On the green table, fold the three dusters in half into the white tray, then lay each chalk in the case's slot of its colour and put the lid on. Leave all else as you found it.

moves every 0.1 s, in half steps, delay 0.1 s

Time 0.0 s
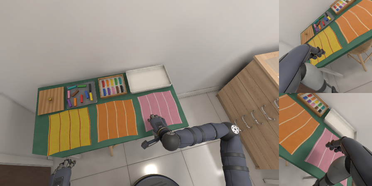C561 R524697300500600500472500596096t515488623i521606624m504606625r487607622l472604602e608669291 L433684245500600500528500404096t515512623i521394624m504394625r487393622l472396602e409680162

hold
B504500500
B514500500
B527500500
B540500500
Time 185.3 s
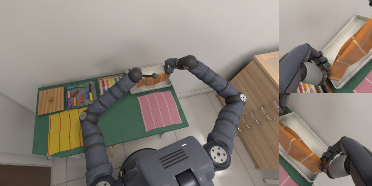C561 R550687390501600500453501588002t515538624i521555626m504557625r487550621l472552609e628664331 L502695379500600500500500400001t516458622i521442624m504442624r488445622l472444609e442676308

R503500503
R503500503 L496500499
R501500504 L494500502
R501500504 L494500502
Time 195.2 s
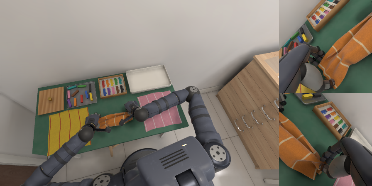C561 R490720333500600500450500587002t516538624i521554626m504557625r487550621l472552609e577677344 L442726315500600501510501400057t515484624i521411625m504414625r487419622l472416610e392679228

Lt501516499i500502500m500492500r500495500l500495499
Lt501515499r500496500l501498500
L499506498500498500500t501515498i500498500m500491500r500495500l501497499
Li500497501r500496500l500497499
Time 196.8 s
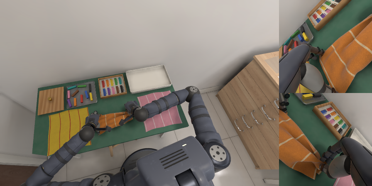C561 R490720333500600500450500587002t516538624i521554626m504557625r487550621l472552609e577677344 L442727316500600500513500401096t515512623i521394624m504386624r487394622l472396603e392680229

Lm499502501
Lt500499501m499504501
Lm500505501
Lm500506501
Li500499500m500506501
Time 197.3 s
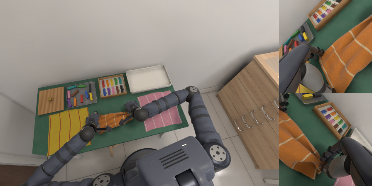C561 R490720333500600500450500587002t516538624i521554626m504557625r487550621l472552609e577677344 L442727316500600501514501401096t516514622i521395624m504388625r487393622l472396602e392680229

Lt499498501m500506501
L500500500m500506501
L500494500m500506501
L500486500m500506500
L500476500m500503500
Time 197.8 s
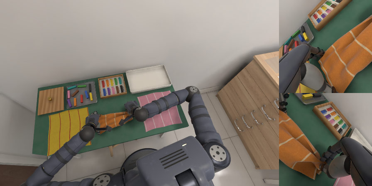C561 R490720333500600500450500587002t516538624i521554626m504557625r487550621l472552609e577677344 L442726316500600500514500401096t515512623i521395625m504394625r487393622l472396602e392680229

L500472500t500501500m500498500
L500476500
L500480500
hold
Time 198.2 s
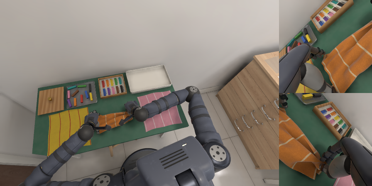C561 R490720333500600500450500587002t516538624i521554626m504557625r487550621l472552609e577677344 L442721316500600500514500401096t515512623i521395625m504395626r487393622l472396602e392679230

hold
hold
L503500503500504500500t500496502i500502501r500503500l500501501
L504500505500508500500t500493502i500503501m500501500r500506500l500504502
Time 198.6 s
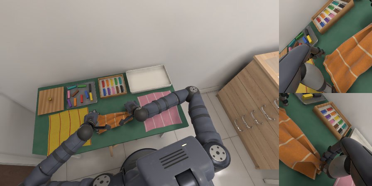C561 R490720333500600500450500587002t516538624i521554626m504557625r487550621l472552609e577677344 L442720316500600500514500401096t515512623i521395625m504394626r487393622l472396602e392678230

L502500506t500496501i500504501m500504500r500504500l500503502
L498500507t500495500i500505500r500504500
L498500507i500504500m500504500r500504500
L500500506t500496500i500504500m500504500r500504500l500502501
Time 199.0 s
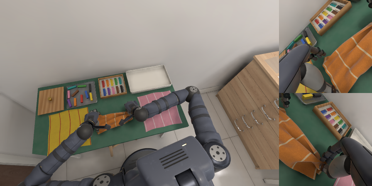C561 R490720333500600500450500587002t516538624i521554626m504557625r487550621l472552609e577677344 L442720317500600500511500401092t515506625i521401626m504397626r487399622l472399604e392679231

L500500506t500497500i500504500m500504500r500504500l500503501
L498500507t500495500i500504500m500504500r500504500l500506503
L498500507i500504500m500505500r500504500l500505502
L498500507t500495500i500504500m500508500r500505500l501506503
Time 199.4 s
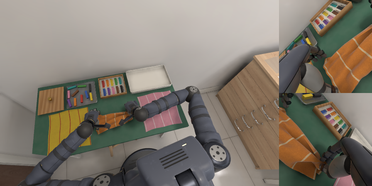C561 R490720333500600500450500587002t516538624i521554626m504557625r487550621l472552609e577677344 L442720318500600500510500401081t515501624i521406626m504402626r487404622l472403606e392680232

L500502506t500496500i500504500m500505500r500505500l501502501
L500504506t500495500i500504500m500505500r500505500l500505502
L498506507t500495500i500504500m500505500r500505500
L498506507t500495500i500504500m500505500r500505500l500504501
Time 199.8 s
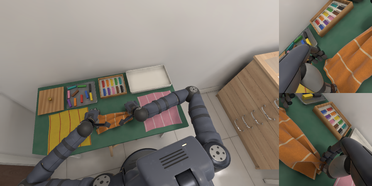C561 R490720333500600500450500587002t516538624i521554626m504557625r487550621l472552609e577677344 L441720320500600500511500401070t515495624i521411626m504409626r487410622l472408608e392681233

L500508506t500496500i500504500m500505500r500505500l500504500
L500508506t500496500i500504500m500505500r500505500
L498510507t500496500i500504500m500505500r500505500l500504500
L499512504t500496500i500504500m500505500l500504500
